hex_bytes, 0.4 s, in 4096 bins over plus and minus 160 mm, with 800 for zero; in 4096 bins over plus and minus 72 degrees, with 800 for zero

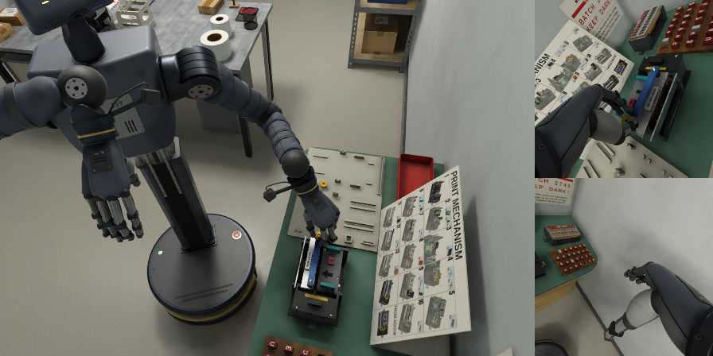R -286 543 374, 0 100 0, 21 0 -98, 96, tips 15 -12 123, 21 106 124, 4 106 125, -13 107 122, -28 104 102. L 74 900 498, 3 100 -4, -60 5 80, 17, tips 28 -39 120, 24 -71 125, 6 -71 125, -10 -40 66, -21 -39 59. Base. Camera 1020, -6 79 62, 100 8 0

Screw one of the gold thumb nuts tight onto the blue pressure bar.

80A7FA8018008008000008008008008008008008008008008008008008008008007FB8077FC800800800BE77B289C82F800800800800800800800800800800800800800800800
